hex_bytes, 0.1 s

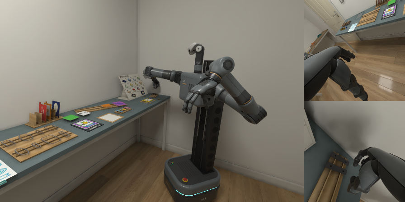R 64 362 1890, 13 97 -22, 53 11 84, 16, tips 17 24 107, 26 69 109, 6 44 75, -13 40 66. L 214 212 668, 0 100 0, 94 0 34, 96, tips 17 13 122, 29 -106 123, 6 -107 125, -18 -107 121. Base. Camera 1257, 1 27 96, 100 -3 0

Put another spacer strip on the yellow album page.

83E8838307867E47E7D61800811800800800800800800800800800800800800800800800800000800800800800800800800800800800800800800800800
